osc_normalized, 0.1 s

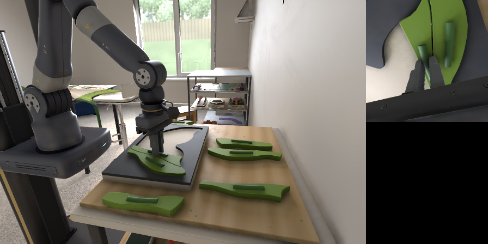R 465 -48 58, 0 0 -100, -27 -96 0, 12. Base. Camera 678 -548 348, -24 90 -35, 97 24 -4

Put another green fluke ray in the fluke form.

[-0.005, -0.002, -0.002, 0.000, 0.000, 0.000, 0.51, 0.000, 0.000, 0.000]
